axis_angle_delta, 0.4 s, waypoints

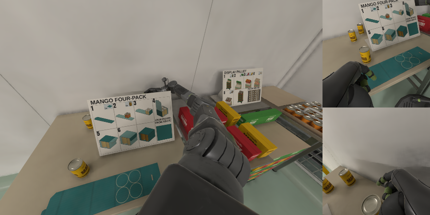R 501 -557 109, 25 81 -53, 96 -29 0, 56, tips 15 -2 124, 15 95 126, 6 43 74, -10 40 66, -22 39 59. L 290 155 143, -37 -33 -87, -66 75 0, 48, tips 15 -4 125, 15 -89 126, 6 -44 75, -10 -40 66, -22 -39 60. Base. Head -56 39. Camera 57 -73 577, 41 -65 -64, -83 -55 3

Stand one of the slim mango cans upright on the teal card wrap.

right position: 0.3 1.1 -1.7; rotation: -0.83 0.55 -0.12 0.1; gripper: 5.0; thumb: 0.0 0.5 0.1; index: 0.0 -0.4 0.0; middle: 0.0 0.0 -0.1; ring: -0.1 0.0 0.0; little: 0.0 0.0 0.0
left position: 0.0 0.0 0.0; rotation: -0.99 -0.13 -0.10 0.1; gripper: 4.7; thumb: 0.0 0.0 0.0; index: 0.0 -0.1 0.0; middle: 0.0 0.0 0.0; ring: -0.1 0.0 -0.1; little: 0.0 0.0 0.0
base: 0.0 0.0 0.0
